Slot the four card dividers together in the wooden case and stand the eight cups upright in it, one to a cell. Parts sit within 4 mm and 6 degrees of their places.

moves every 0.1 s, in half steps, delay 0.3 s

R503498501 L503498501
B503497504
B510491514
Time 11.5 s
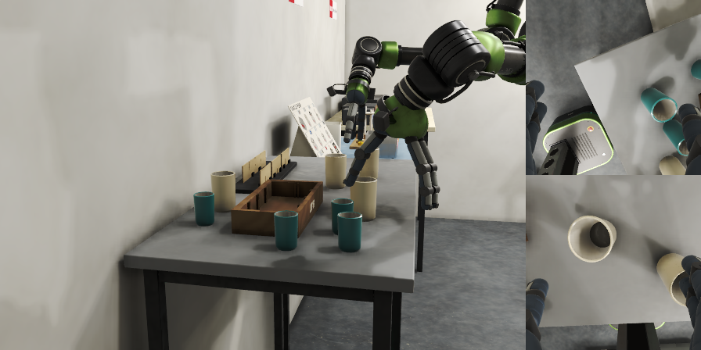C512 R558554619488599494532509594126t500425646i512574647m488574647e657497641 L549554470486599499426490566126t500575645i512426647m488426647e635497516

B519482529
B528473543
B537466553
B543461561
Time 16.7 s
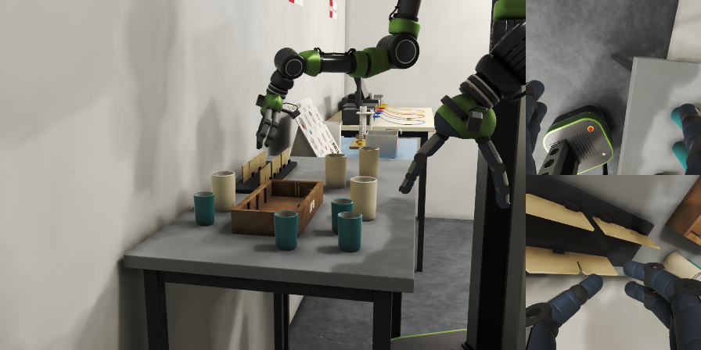C512 R497559633474583451533460414020t500481645i512518646m488518646e599499672 L574554463488599493404490526126t500575645i512426647m488426647e630497543

R483520536514418536500
R485518532512430532500
R488512524508452525500
R493506517506470515500
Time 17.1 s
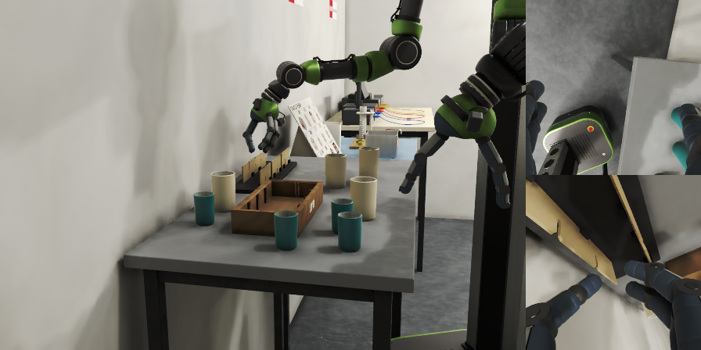C512 R493564639483583448584485448022t500480645i512519647m488519647e602500675 L574554463488599493404490526126t500575645i512426647m488426647e630497543

R497502508
hold
hold
hold
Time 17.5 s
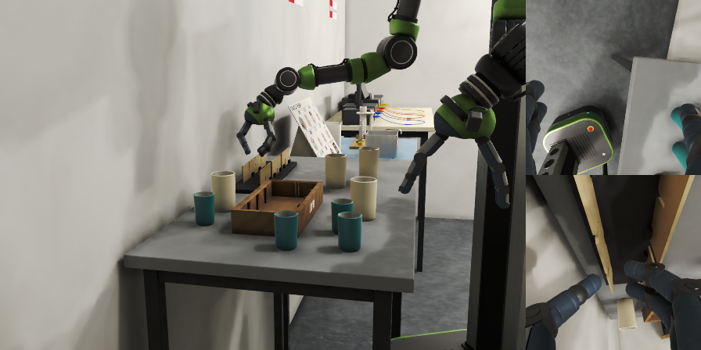C512 R491566643486584447597499474023t500480645i512519647m488519647e600500677 L574554463488599493404490526126t500575645i512426647m488426647e630497543

hold
hold
R504498503
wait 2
R504498503
hold
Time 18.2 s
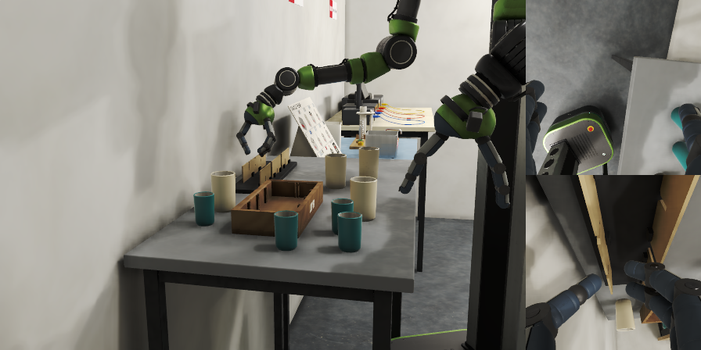C512 R491566643487584447597500475023t500480645i512519647m488519647e599500677 L574554463488599493404490526126t500575645i512426647m488426647e630497543

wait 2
R497502504t500505500i500495500m500495500
R491508505
R488520506t500505500i500495500m500495500
R488530506t500505500i500495500m500495500
R492538506t500505500i500495500m500495500
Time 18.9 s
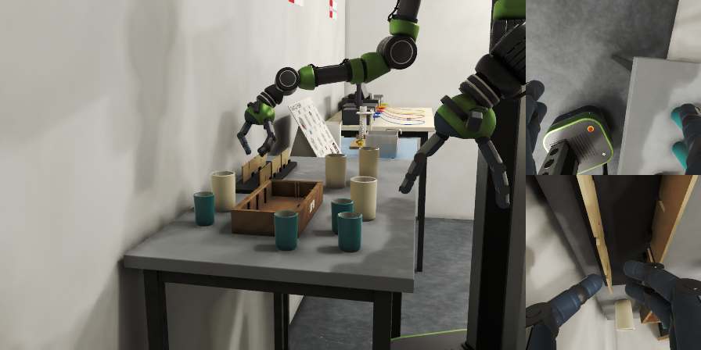C512 R491566643487584447597500475021t500480645i512519647m488519647e600500677 L574554463488599493404490526126t500575645i512426647m488426647e630497543

R497538504t500505500i500495500m500495500
R501530502t500505500i500494500m500494500
R501518502t500505500i500494500m500494500
Rt500503500i500497500m500497500
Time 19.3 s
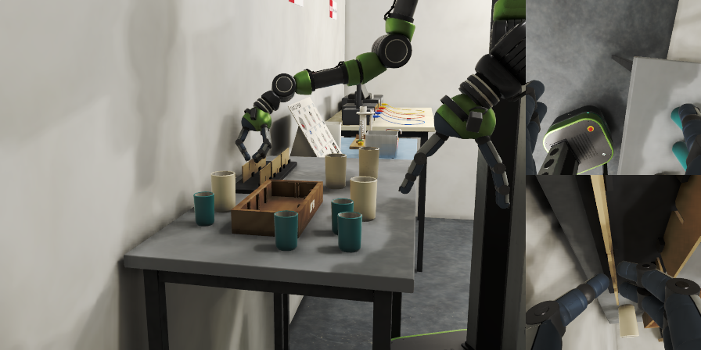C512 R489571644487584447597499475008t500487645i512512647m488512647e596499677 L574554463488599493404490526126t500575645i512426647m488426647e630497543

Rt500503498i500498498m500498498
R504498503500498500500t500506496i500496497m500496497
R503488501t500508496i500494497m500494497
R504462500
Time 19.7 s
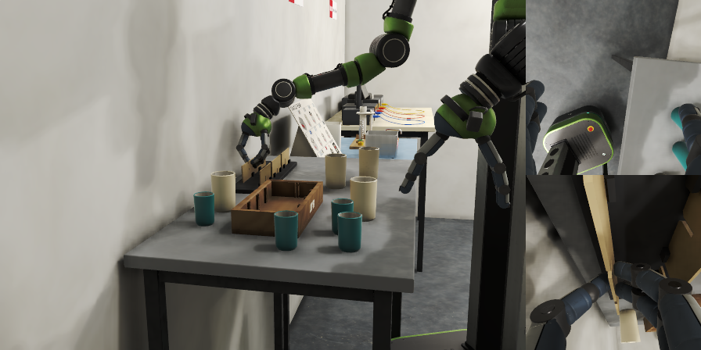C512 R489575644487584447597500475000t500491646i512508647m488508647e594498676 L574554463488599493404490526126t500575645i512426647m488426647e630497543

R510434493
R526412473500496500500
R547406447499494498500
R566420419499490498500
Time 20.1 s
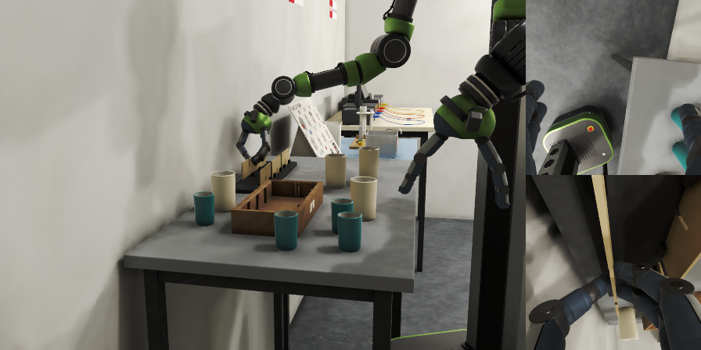C512 R489573644487584447597500476000t500492645i512508646m488508646e595498676 L574554463488599493404490526126t500575645i512426647m488426647e630497543

R583442399498486496500
R592468387498484496500
R595486383498484496500
R597496382498484496500
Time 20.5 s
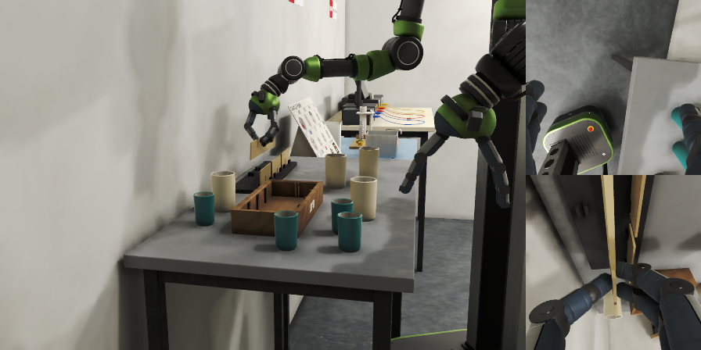C512 R497557634490584447598499480000t500492645i512508646m488508646e604500676 L574554463488599493404490526126t500575645i512426647m488426647e630497543

R597498382498484496500
R598498384497486495500
R594498386498486496500
R587498394498486496500
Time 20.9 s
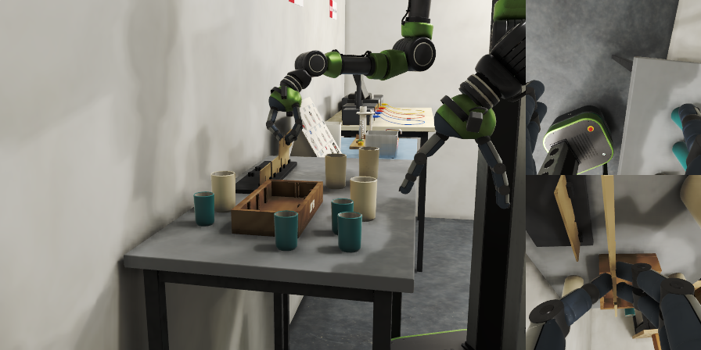C512 R514554613496584446599497489000t500492645i512508646m488508646e612501675 L574554463488599493404490526126t500575645i512426647m488426647e630497543

R577498409498486496500
R555498436
R533498463
R515498485499498498500
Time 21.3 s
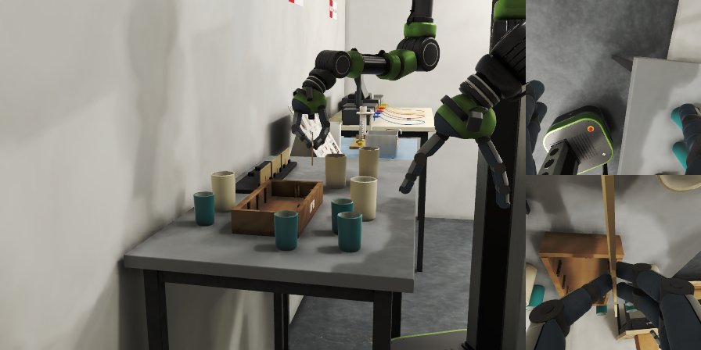C512 R530554593503584446600495497000t500492645i512508646m488508646e615502675 L574554463488599493404490526126t500575645i512426647m488426647e630497543

hold
hold
hold
hold
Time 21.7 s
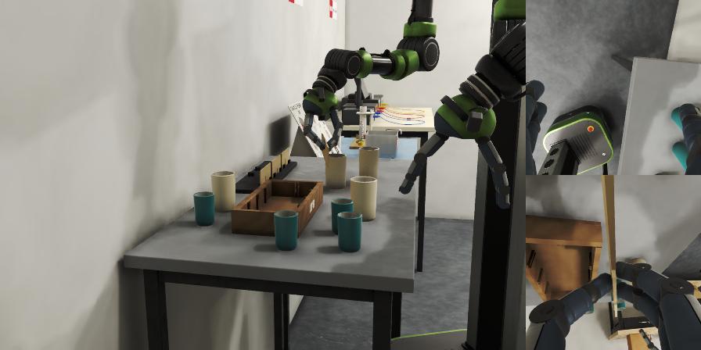C512 R536554586505584445600494500000t500492645i512508646m488508646e615502674 L574554463488599493404490526126t500575645i512426647m488426647e630497543

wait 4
B501502499
B503508496
B507518491
R499500498 B511528487
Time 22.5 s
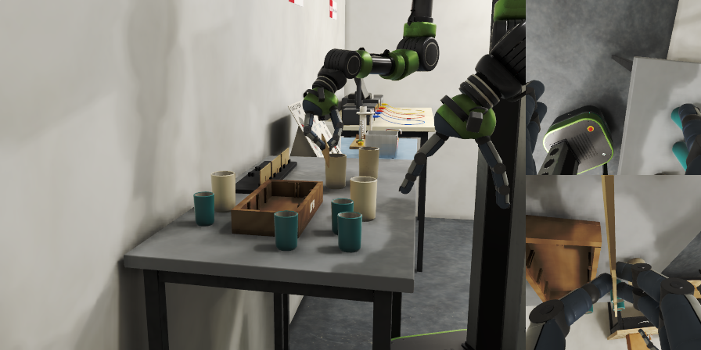C512 R536554586506583445600494501000t500492645i512508646m488508646e615502674 L574554463488599493404490526126t500575645i512426647m488426647e630497543

B514537483
B517544480
B520550477
B522554475
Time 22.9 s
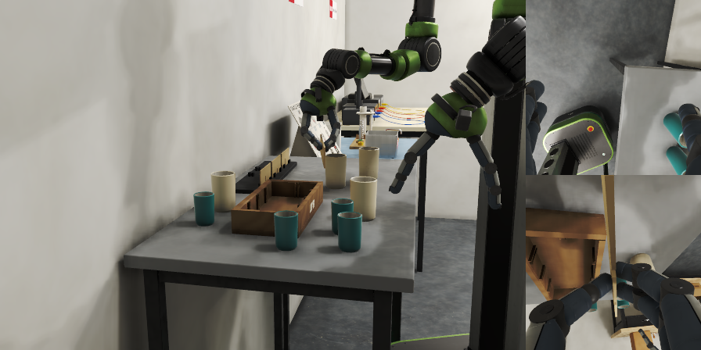C512 R533554581504583445600494498000t500492645i512508646m488508646e614502668 L567554458488599493405490529126t500575645i512426647m488426647e627497536

B523556473
B523557472
B523557472
B522556474
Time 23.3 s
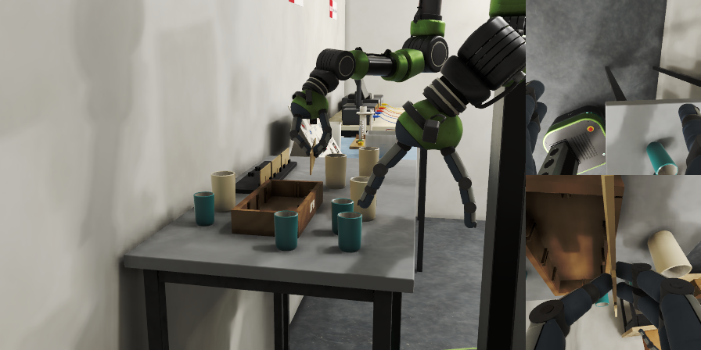C512 R525554565500584445599494491000t500492645i512508646m488508646e613502648 L551554439487599494407490535126t500575645i512426647m488426647e616497516

B521552476
B518547478
Rt500506498i500493497 B516541480
B513533484
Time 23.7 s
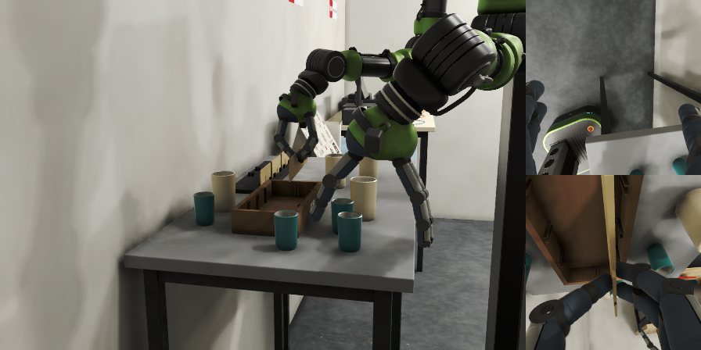C512 R515554550496584445598494483000t500492645i512508646m488508646e609502625 L530555422487599495410490543126t500575645i512426647m488426647e602497493

B509524488
B505514493
B502506497
hold
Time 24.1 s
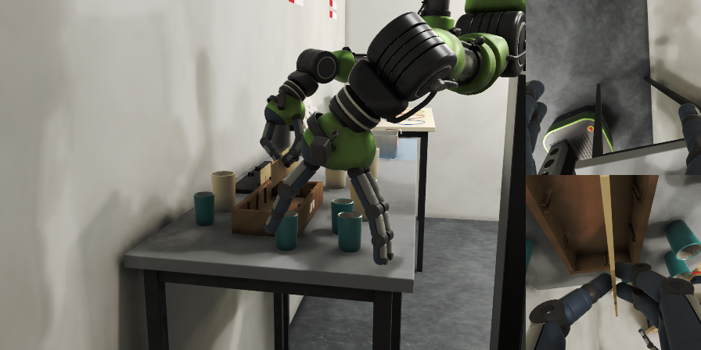C512 R507554540493584446597493477000t500492645i512508646m488508646e606502609 L516555412487599496413490548126t500575645i512426647m488426647e590497478

hold
hold
hold
hold
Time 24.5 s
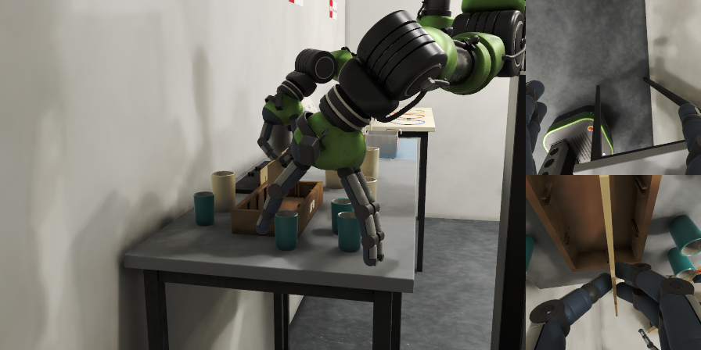C512 R507554539492583445597494476000t500492645i512508646m488508646e605502605 L514554411487599496413490548126t500575645i512426647m488426647e588497475

R501506502
R503516505
R503536510502500499500
R502550508
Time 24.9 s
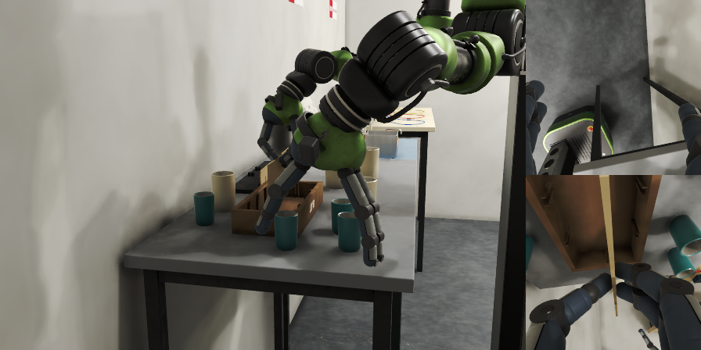C512 R506554539492584446597494477000t500492645i512508646m488508646e604502605 L514555411487599496413490548126t500575645i512426647m488426647e588497474

R501546506503500501500
R500534504
hold
hold
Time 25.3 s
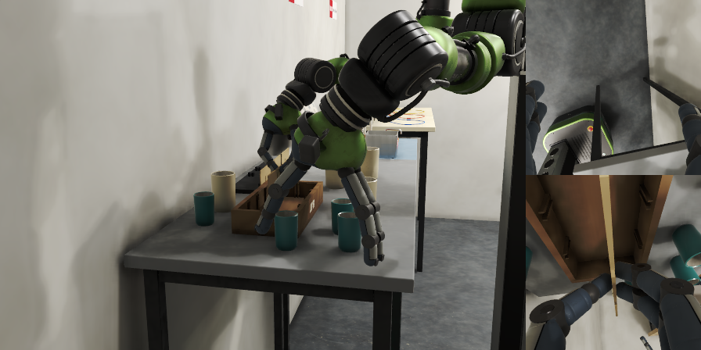C512 R507561540493584446597493477000t500492645i512508646m488508646e604501605 L514554411487599496413490548126t500575645i512426647m488426647e588497474

hold
hold
hold
hold
R504500503
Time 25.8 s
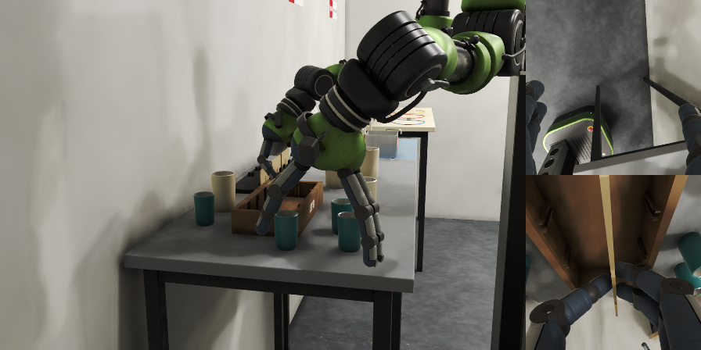C512 R506564540492584447597494476000t500492645i512508646m488508646e604501605 L514554411487599496413490548126t500575645i512426647m488426647e588497474

R505504504
R505506504
R503510505
R502512504
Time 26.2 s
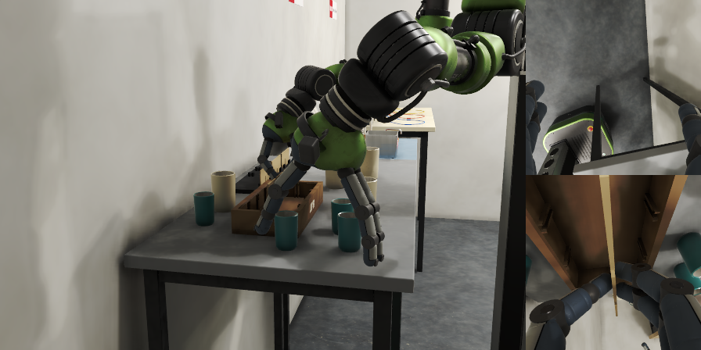C512 R506564540492584447597494476000t500492645i512508646m488508646e604501605 L514554411487599496413490548126t500575645i512426647m488426647e588497474

R502512504
R501512502
R501512502
R503512501
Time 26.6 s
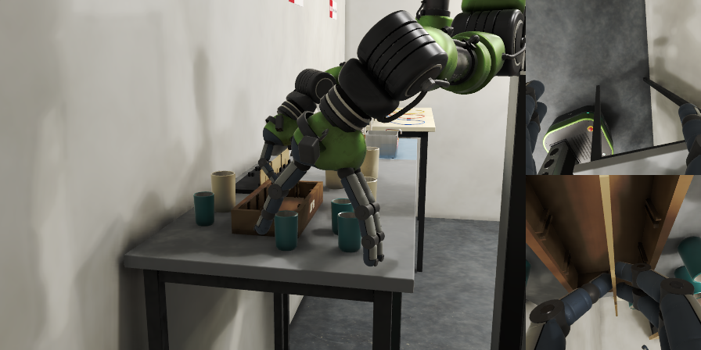C512 R507566540492584447597494476000t500492645i512508646m488508646e604501605 L514554411487599496413490548126t500575645i512426647m488426647e588497474

R503512501
R504512503
R502514504
R502514504
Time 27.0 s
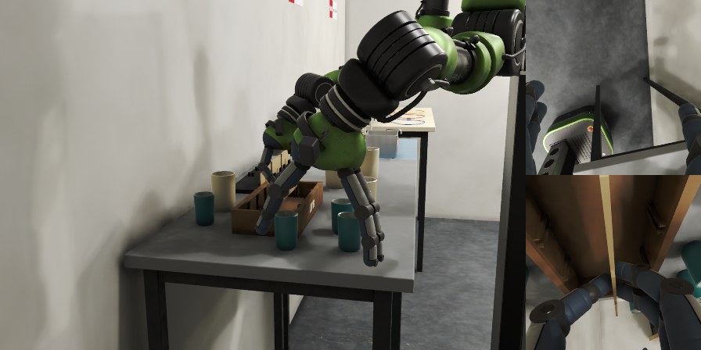C512 R507568540492584447597494476000t500492645i512508646m488508646e603501605 L514554411487599496413490548126t500575645i512426647m488426647e588497474

R501512502
R503512501
R503512501
R503512501
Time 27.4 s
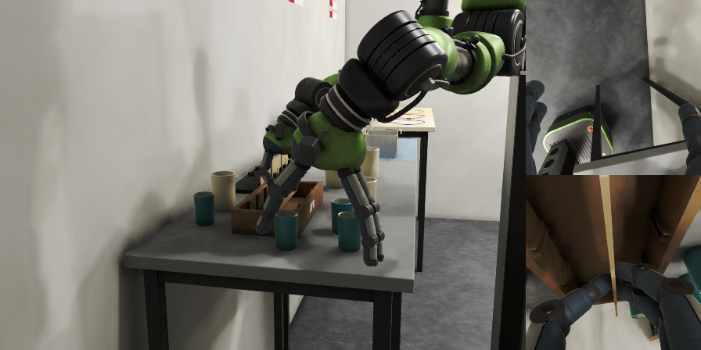C512 R507571541492584447597494476000t500492645i512508646m488508646e603501604 L514554411487599496413490548126t500575645i512426647m488426647e588497474

R501512502
R502514504
R502514504
R503512501
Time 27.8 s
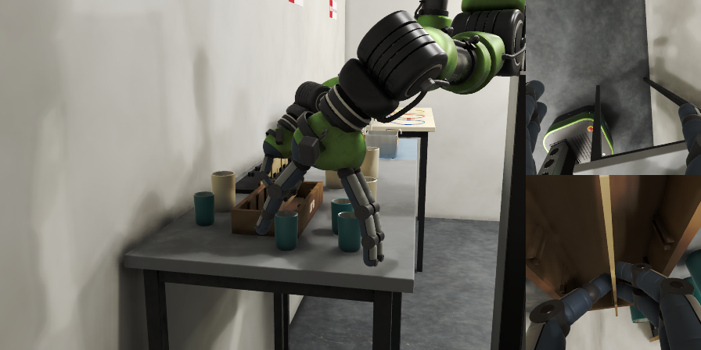C512 R507573540492584447597494476000t500492645i512508646m488508646e602501604 L514554411487599496413490548126t500575645i512426647m488426647e588497474

R503508501
hold
R501498502
R501498502
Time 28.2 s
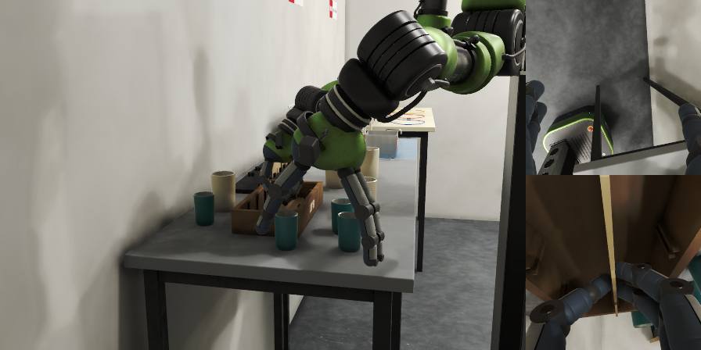C512 R507576541492584447597494476000t500492645i512508646m488508646e601501604 L514554411487599496413490548126t500575645i512426647m488426647e588497474

hold
hold
hold
hold
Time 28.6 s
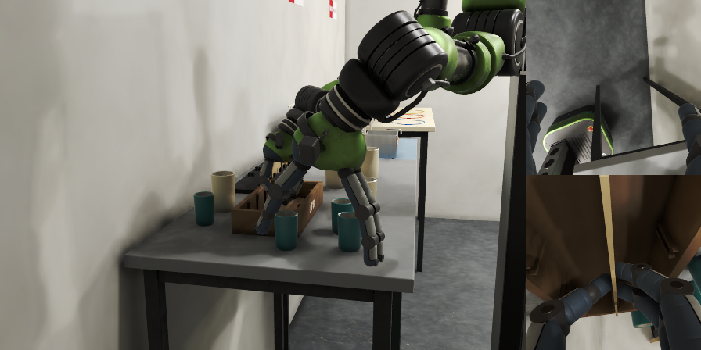C512 R507575541492584447597494476000t500492645i512508646m488508646e601501604 L514554411487599496413490548126t500575645i512426647m488426647e588497474

R504498503t500504498i500496498m500496498
R504496503t500501500i500499500m500499500
Rt500499500i500501500m500501500
R503494501t500498500i500503500m500503500
R503490501t500496500i500504500m500504500
R503482501500502500500t500493500i500506500m500506500
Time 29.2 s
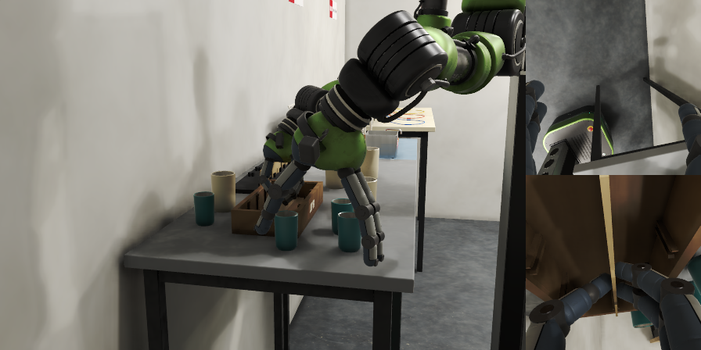C512 R507575541492584447597494476000t500492645i512508646m488508646e602501604 L514554411487599496413490548126t500575645i512426647m488426647e588497474

R502462504500504500500t500490500i500509500m500509500
R502446508501508497500
R505444522502524495500
R506456537501546488500
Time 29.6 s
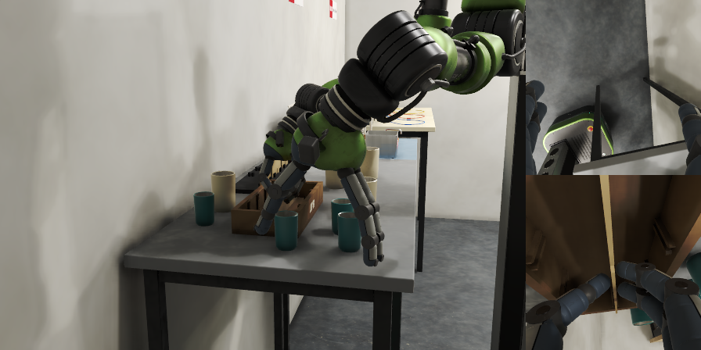C512 R507574541492584447597494476008t500487645i512512647m488512647e602501604 L514554411487599496413490548126t500575645i512426647m488426647e588497474

R509474556499574485500
R510488571497592481500
R510494580492604480500
R509498583487606480500
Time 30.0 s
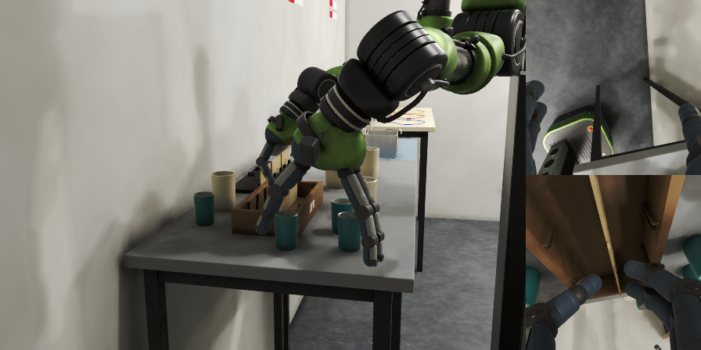C512 R507565544488585449593491464022t500480645i512519647m488519647e606502606 L514554411487599496413490548126t500575645i512426647m488426647e588497474

R507498584483608480500
R508500586479606482500
R510500585475604482500
R510500585472602481500
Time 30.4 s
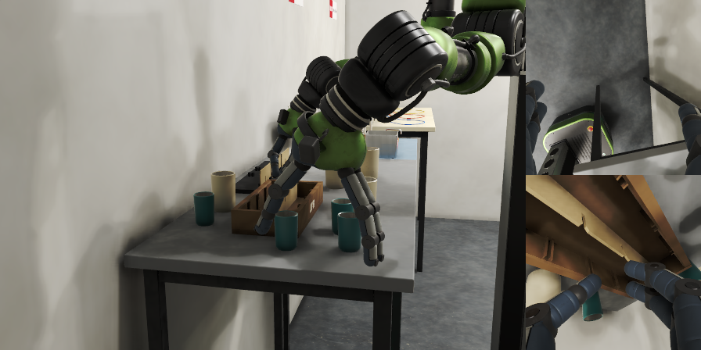C512 R508564555473586456562480424023t500479645i512519647m488519647e610502608 L514554411487599496413490548126t500575645i512426647m488426647e588497474

R510500585468602483500
R510500585467600483500
R509500583463598485500
R507500584461596486500
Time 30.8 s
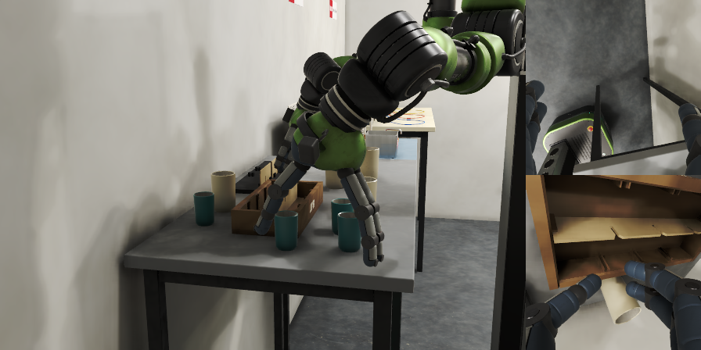C512 R509564572456584469494462408023t500479645i512519647m488519647e611502609 L514554411487599496413490548126t500575645i512426647m488426647e588497474

R507500584460596487500
R508498586458596488500
R508498586456594489500
R508498586457594491500
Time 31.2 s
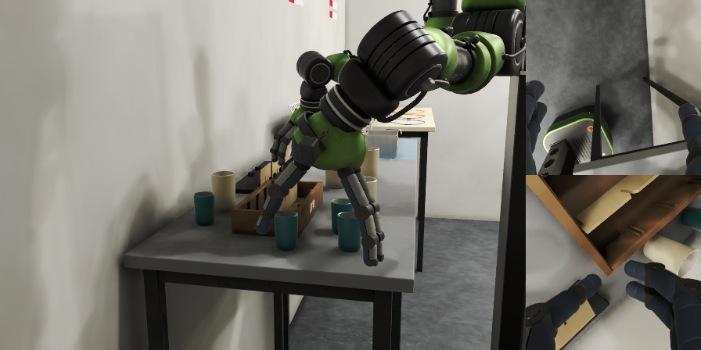C512 R510564586448583479441448438023t500479645i512519647m488519647e612502609 L514554411487599496413490548126t500575645i512426647m488426647e588497474

R509500583457592491500
R509500583456592493500
R507500584456592493500
R507500584456592493500
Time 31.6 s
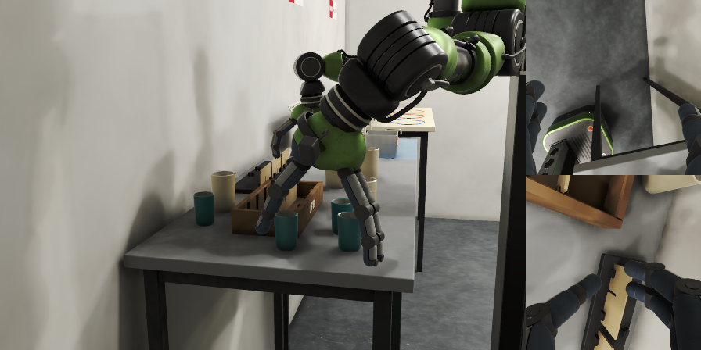C512 R511564601445583489417444496023t500479645i512519647m488519647e614502608 L514554411487599496413490548126t500575645i512426647m488426647e588497474

R507498584457592495500
R507498584460592496500
R507498584461592495500
R507498584461592495500
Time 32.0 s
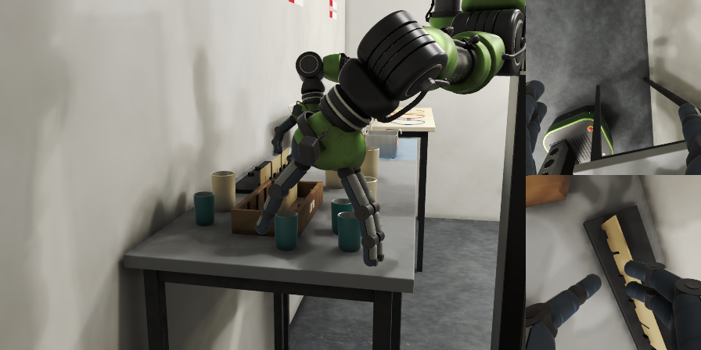C512 R512564616445584498430455555023t500479645i512519647m488519647e614502607 L514554411487599496413490548126t500575645i512426647m488426647e588497474

R506498585464592496500
R506500585465592498500
R507502584470594498500
R507502584472594499500
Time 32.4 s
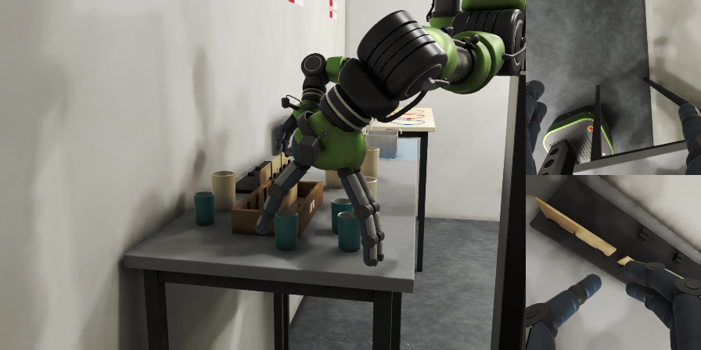C512 R513564631449586507472475593023t500479645i512519647m488519647e614502607 L514554411487599496413490548126t500575645i512426647m488426647e588497474

R507504582476594497500
R507504582478596498500
R507504582483596498500
R507504582487596497500
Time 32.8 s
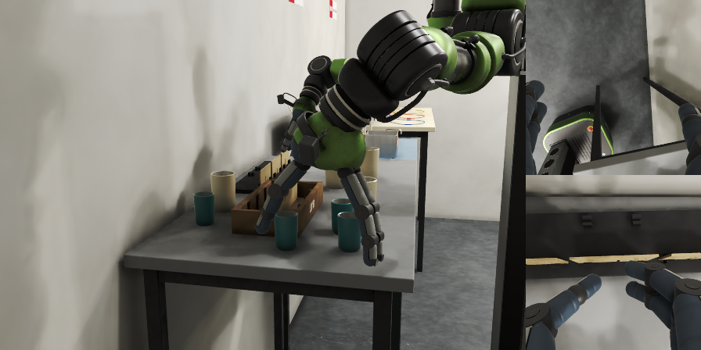C512 R514564644457589515520493598023t500479645i512519647m488519647e613502607 L514554411487599496413490548126t500575645i512426647m488426647e588497474

R505504583491596496500
R505504583495596496500
R503504584502596495500
R504504581506594495500
